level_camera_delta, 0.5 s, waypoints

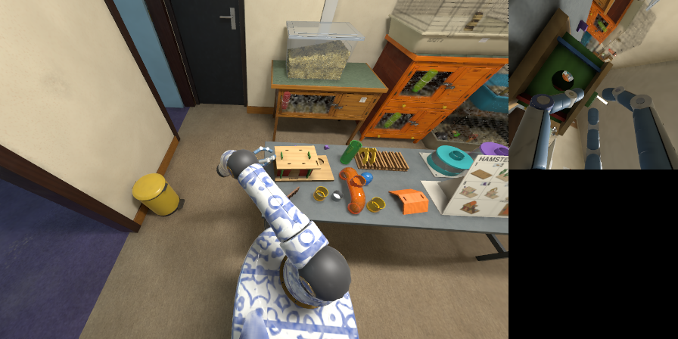R 91 669 562, 94 -1 34, -6 -99 13, 32, tips 0 -25 146, 21 12 146, -20 12 146. Base. Camera 784, 0 82 58, 100 0 0

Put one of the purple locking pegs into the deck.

R547428546460486552505t500499500i502501500m497501500 B500500500
